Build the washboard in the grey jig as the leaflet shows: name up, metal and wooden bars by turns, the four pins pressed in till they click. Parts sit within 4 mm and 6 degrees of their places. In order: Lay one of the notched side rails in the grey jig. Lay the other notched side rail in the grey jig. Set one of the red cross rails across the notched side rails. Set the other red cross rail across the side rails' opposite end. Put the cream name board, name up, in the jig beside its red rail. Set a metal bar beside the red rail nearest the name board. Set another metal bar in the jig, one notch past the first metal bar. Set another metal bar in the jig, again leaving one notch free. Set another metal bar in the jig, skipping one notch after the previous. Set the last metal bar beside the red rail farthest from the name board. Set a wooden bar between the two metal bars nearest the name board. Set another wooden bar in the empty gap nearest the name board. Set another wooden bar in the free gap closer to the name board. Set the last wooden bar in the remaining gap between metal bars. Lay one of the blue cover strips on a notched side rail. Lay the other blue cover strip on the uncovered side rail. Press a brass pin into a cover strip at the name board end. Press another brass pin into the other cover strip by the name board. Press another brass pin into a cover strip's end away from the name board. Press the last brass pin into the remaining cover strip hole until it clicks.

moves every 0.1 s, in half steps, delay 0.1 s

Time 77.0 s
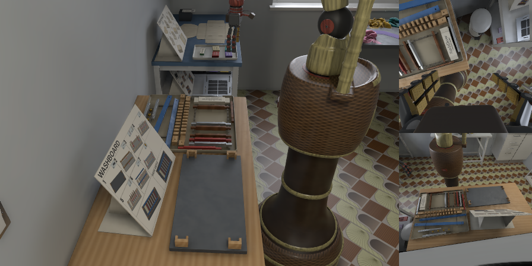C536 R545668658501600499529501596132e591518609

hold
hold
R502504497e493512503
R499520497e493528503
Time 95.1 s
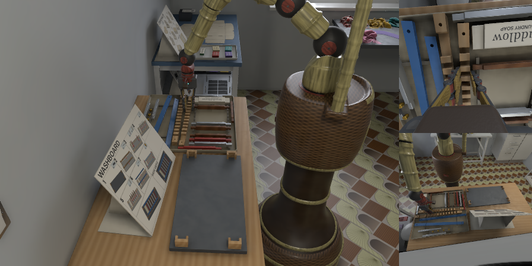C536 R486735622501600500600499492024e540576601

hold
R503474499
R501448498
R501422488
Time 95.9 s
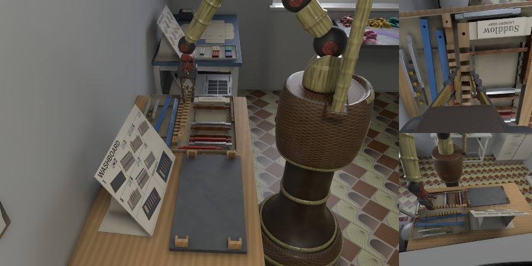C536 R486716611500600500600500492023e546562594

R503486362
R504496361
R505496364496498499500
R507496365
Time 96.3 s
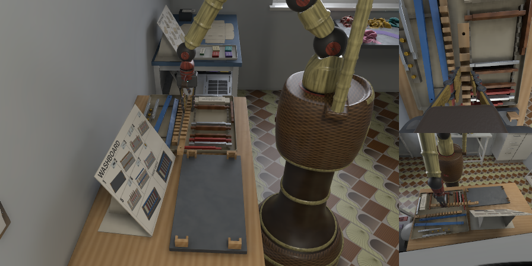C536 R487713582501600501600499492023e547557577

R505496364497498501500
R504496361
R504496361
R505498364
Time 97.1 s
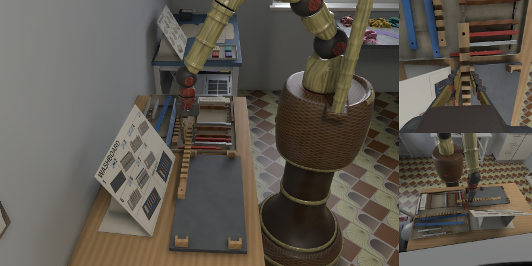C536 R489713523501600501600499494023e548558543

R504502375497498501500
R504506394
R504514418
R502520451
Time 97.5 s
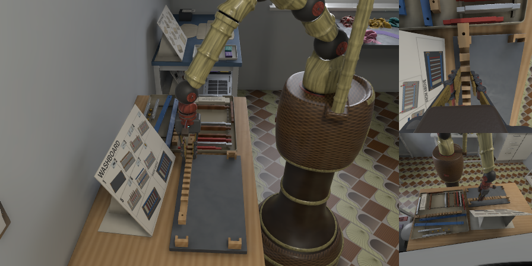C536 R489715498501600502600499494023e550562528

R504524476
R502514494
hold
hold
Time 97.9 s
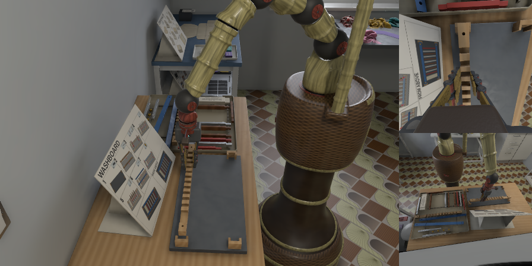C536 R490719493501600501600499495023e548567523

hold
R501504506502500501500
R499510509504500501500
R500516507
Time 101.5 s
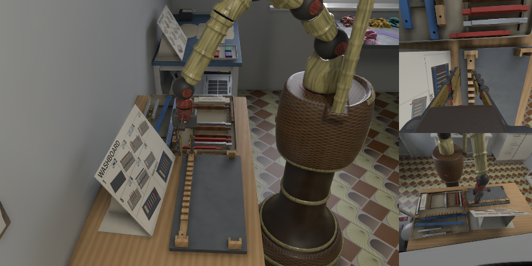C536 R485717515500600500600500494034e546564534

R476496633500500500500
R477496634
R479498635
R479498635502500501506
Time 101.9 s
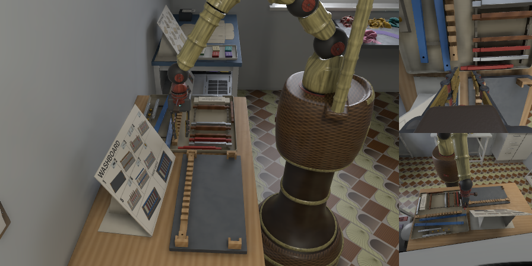C536 R479717544501600499600499494030e543563551

R478504630
R479514621
R484530595503498499500
R489540567
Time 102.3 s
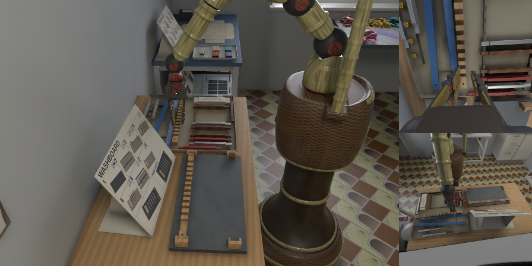C536 R474719570501600499600499494029e540565567

R494540537
R500532514
R503518502
R503504499
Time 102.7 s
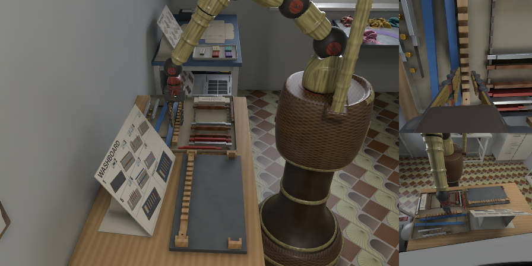C536 R473728577501600500600499495029e536573573

hold
hold
R502496501500500500503
hold
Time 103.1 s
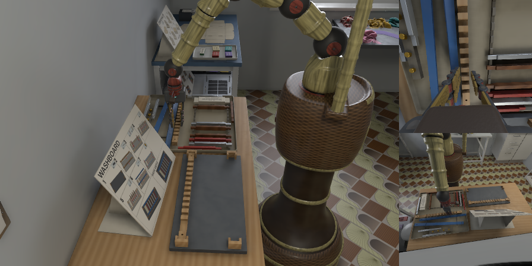C536 R473728577501600500600499495029e536573573

hold
hold
hold
hold
R502504504
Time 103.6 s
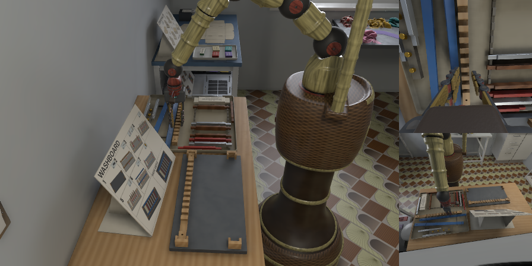C536 R473728577501600500600499495032e536573573

R502510504499502502500
R502514504
R503512502
R504508501
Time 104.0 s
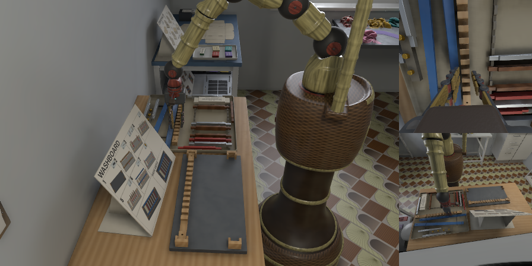C536 R473731578501600500600499494032e535575573

R503502499
R502498501
R502498501500500500479
hold
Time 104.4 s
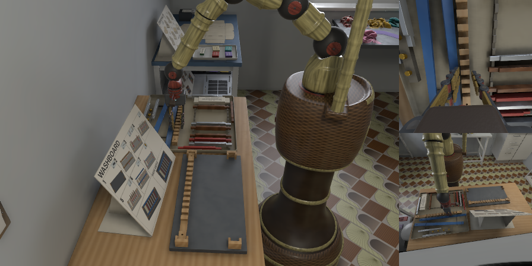C536 R473732578501600500600499494032e534576573

R502496501
hold
hold
hold
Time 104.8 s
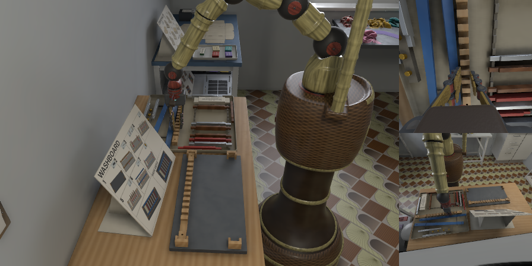C536 R473732578501600500600499494024e534576573

hold
hold
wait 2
R502474501
R506448499500498500500
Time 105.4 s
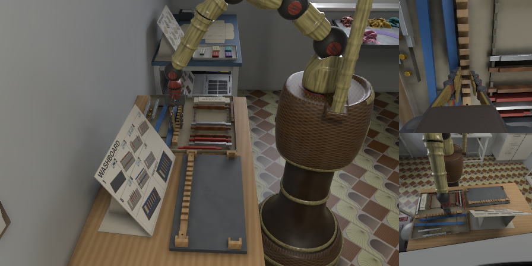C536 R473732578501600500600499494023e534576573

R523426491500490500500
R549418480500478500500
R588426463500460500500
R622444452501444498500
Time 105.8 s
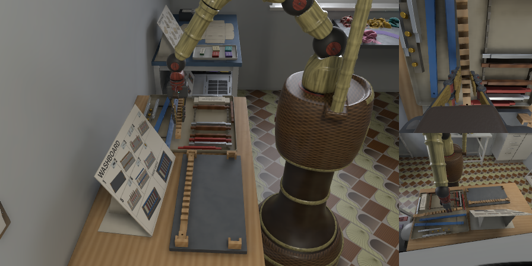C536 R477719576500600499600500502023e541564572

R633468452501436498500
R625480461501434498500
R615492472501432496500
R608496479501432496500
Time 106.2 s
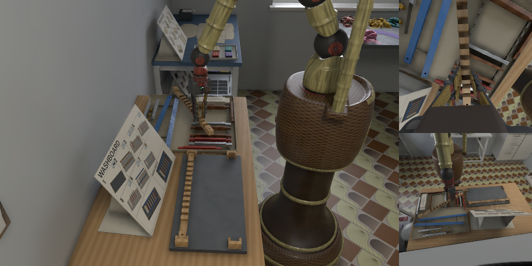C536 R503711566499600500589501546023e556549566

R601496486499434497500
R594496493500434500500
R586498498501434498500
R577498501501434498500
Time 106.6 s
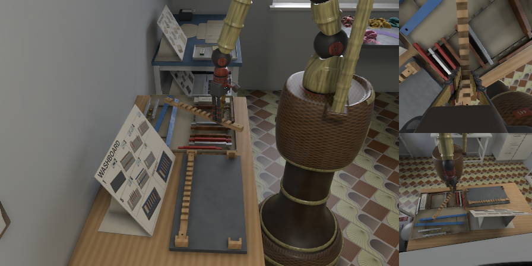C536 R525710563500600500555500583023e565543564

R567498504501434498500
R557496505500434500500
R550496505500434500500
R543498505500434500500
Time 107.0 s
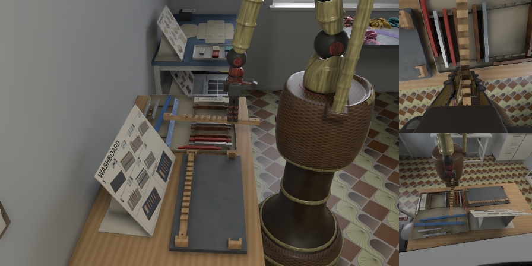C536 R539711563500600500508500600023e570541564

R532498502500434500500
R526496498501434498500
R519496493502434501500
R512496486502436501500
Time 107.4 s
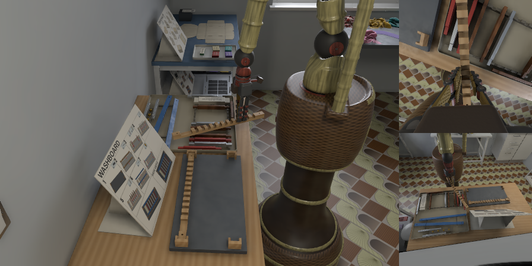C536 R546711563501600500459500591023e572540564

R505496479500436500500
R497496469499434502500
R491498456499434502500
R487496443499434502500
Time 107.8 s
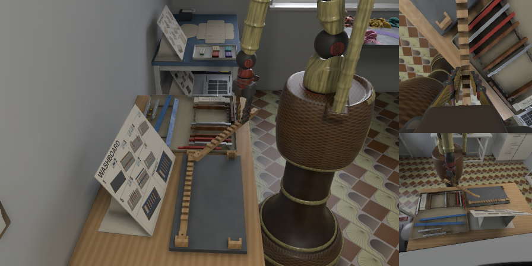C536 R547710558500600501421500561023e572539560

R482496423498434499500
R479496402498440499500
R485496382497458501500
R493496370496478502500
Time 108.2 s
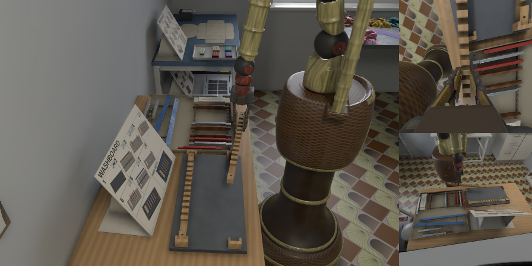C536 R543711542501600502401500516023e572541549

R491496366
R485494367
R473498376
R465502387
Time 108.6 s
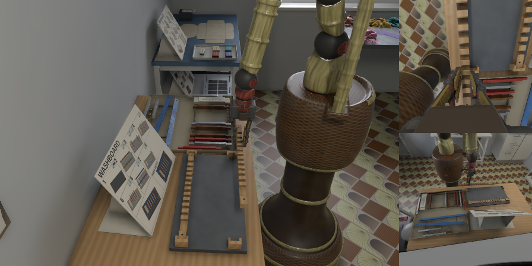C536 R540711514499600502400499506023e574543532

R465512409
R470518429496502499500
R482524459
R491522482
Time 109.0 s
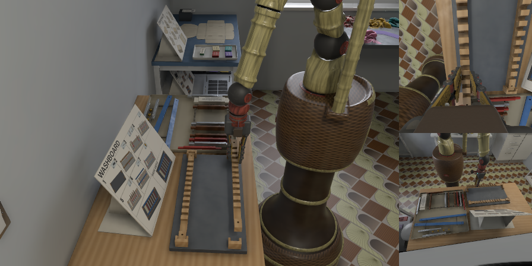C536 R533714494500600502400500506023e571550521

R499514497
R502502501
hold
hold
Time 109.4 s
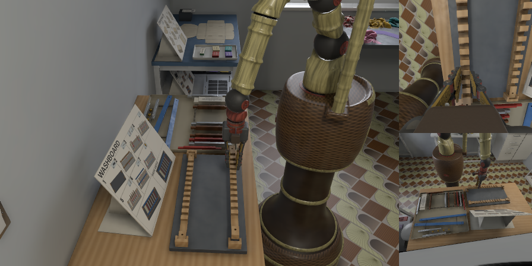C536 R532718491500600501400500507023e569553519

R502498504
R501502506
R502508504501500498500
R502514501
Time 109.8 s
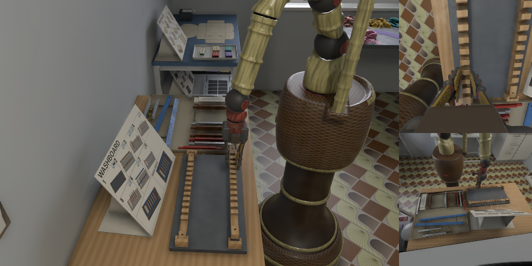C536 R531718492500600501400500507023e568553519

R502512497
R502510494
R502512497
R503516499
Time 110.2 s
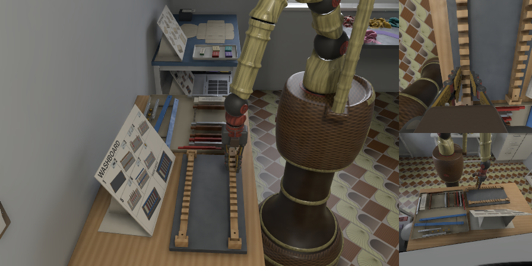C536 R531722491501600502400501507023e566556517

R502518501497498501500
R501520503496498502500
R501518503496500502500
R502514501497500501500
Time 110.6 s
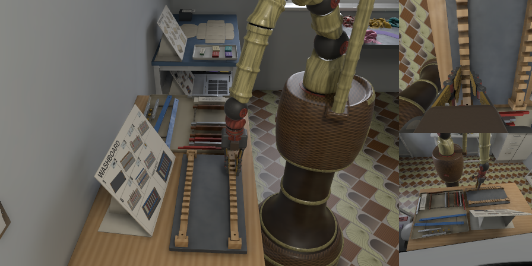C536 R531726491501600500400501506023e564560516

R503506502
hold
hold
R502496501
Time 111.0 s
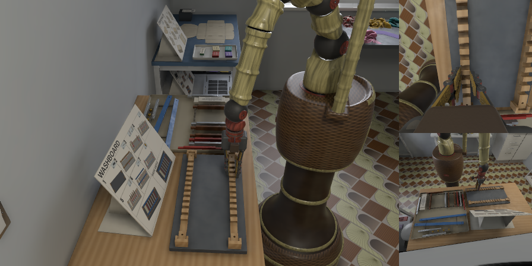C536 R531728491501600499400501506023e563561516

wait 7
R502496501500500500514
R502496501500500500507
hold
hold
hold
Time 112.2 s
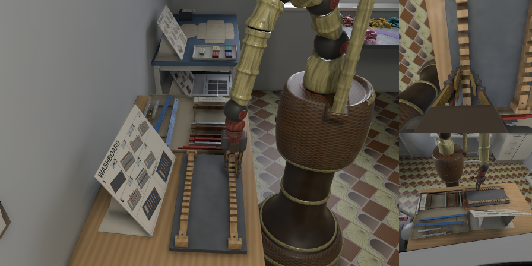C536 R531728491501600499400501507024e563561516

hold
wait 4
R503496502
R505496503
hold
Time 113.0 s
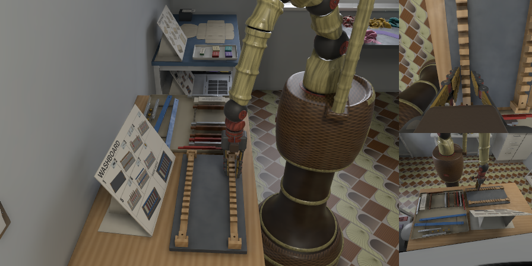C536 R531728491501600499400501507030e563561516

hold
R502494501
R501478503
R499460512500502500488
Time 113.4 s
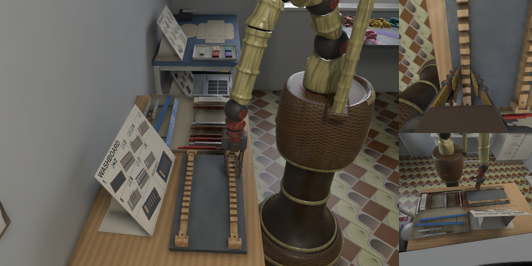C536 R532728492501600499400501507030e563561516

R492452540500518500500
R483456573500538500500
R475470587500554500500
R473484590502564501500
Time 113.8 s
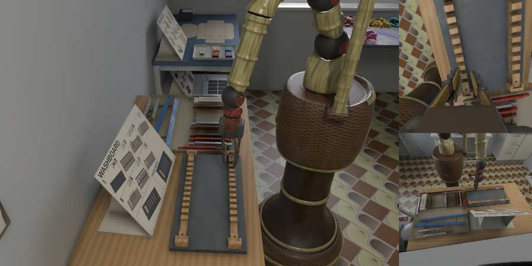C536 R529719502500600498403501525025e565554524

R475494584503570499500
R478498579503570499500
R480498576503568499500
R480496576502568501500
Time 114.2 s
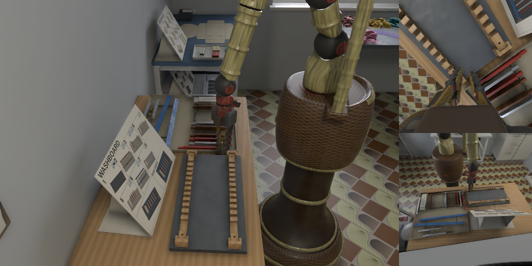C536 R523718519500600499428501569018e562552535

R478496579502570501500
R477498581503570499500
R475504587501568498500
R473510590500564500500
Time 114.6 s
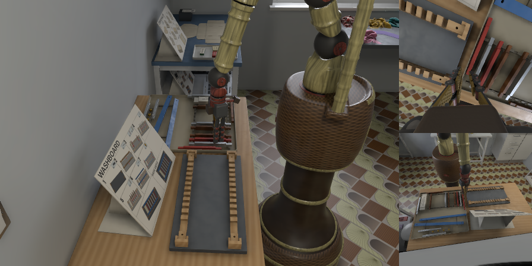C536 R518718536500600500471501596018e558552546

R478524584502552501500
R482534570503534499500
R489538541503516499500
R496534517
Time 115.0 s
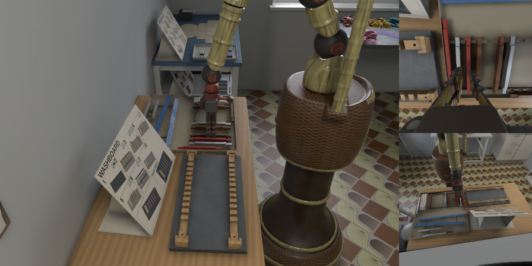C536 R512724552501600499504501600018e552556556

R502518504
R504504501
hold
hold
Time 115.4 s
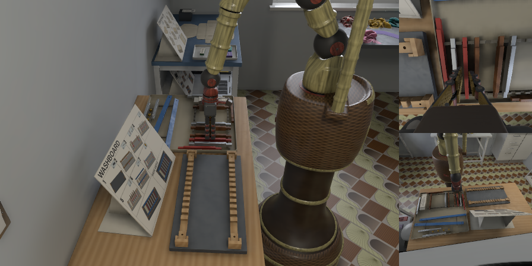C536 R512728553501600500505500600018e549560557

R502504504
R502512504
R502516504
R502516501
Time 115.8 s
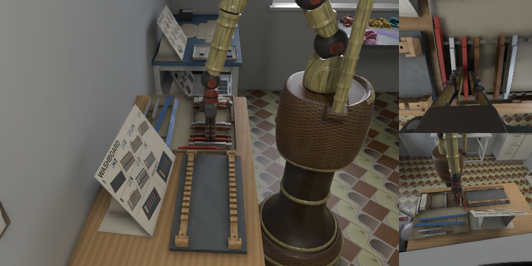C536 R512730554501600500505500600018e548561557

R502512501
R502506501
hold
hold
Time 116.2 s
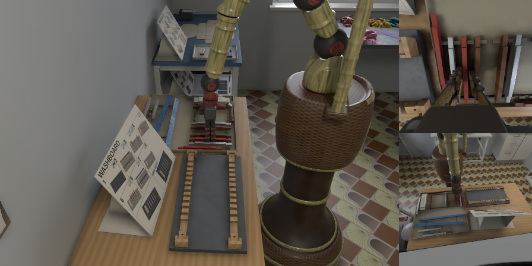C536 R512733554501600500505500600018e546564557

R502496501499500502481
hold
hold
hold
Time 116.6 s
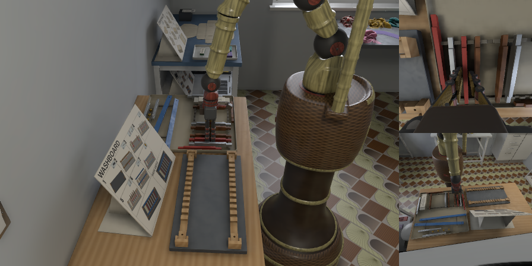C536 R512733554500600500505500600016e546564557

hold
hold
hold
hold
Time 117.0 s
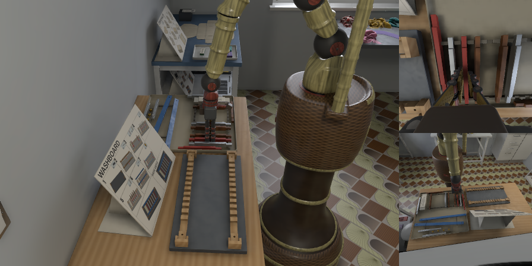C536 R512733554500600500505500600011e546564557

R504474501
R504448498
R501426484
R502420461
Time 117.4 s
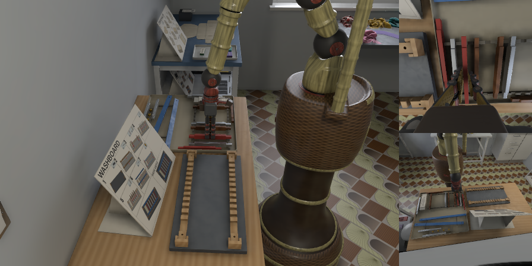C536 R512726553500600500505500600011e549560558

R497432421
R497454387
R495476367
R496490362
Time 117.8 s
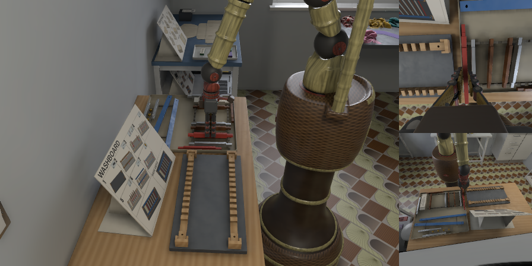C536 R511714535500600501505499600011e558551548

R496496362
R496496362
R497496361
R497498361
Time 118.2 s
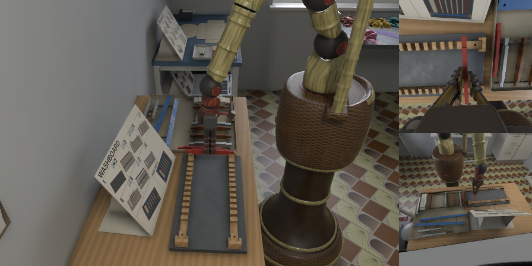C536 R510714505500600501505499600011e560554532

R497498361
R497498361
R495498360
R494498361
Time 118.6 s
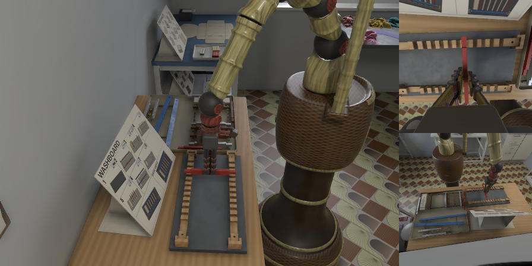C536 R509714475500600501505499600011e561560516

R497502368
R499508376
R499520398
R498530424
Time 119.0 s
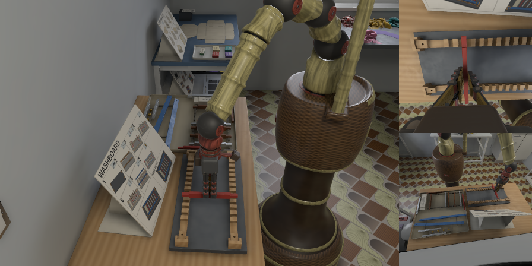C536 R508715448500600501505499600011e562570502

R500534457
R501530484
R504518498
hold
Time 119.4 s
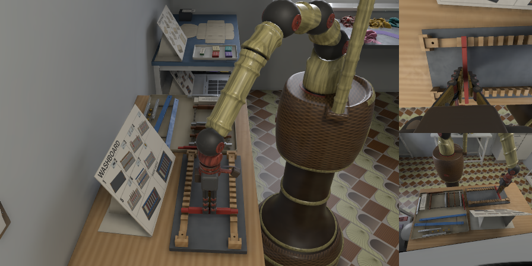C536 R507723439500600501505499600011e561579495

hold
hold
R499502502501502498500
R498508503501504498500
